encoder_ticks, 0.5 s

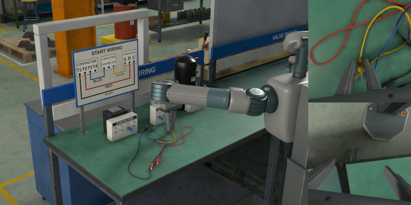R joints 98 59 -58 141 -56 109 -90, 343 -279 256, 0 0 -100, 0 100 0, 128. L joints 103 63 -115 106 92 -75 54, 556 420 24, 0 0 -100, -22 98 0, 22. Torso joints 680. Base. Camera -1347 1407 1066, 84 -39 -38, -42 -91 0
3161,2715,1389,3656,1415,3293,1024,128,3219,2767,734,3255,3090,1192,2663,22,680,0,0,2048

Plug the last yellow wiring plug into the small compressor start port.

3161,2715,1389,3656,1415,3294,1025,128,3210,2766,733,3254,3085,1200,2659,0,680,0,0,2048
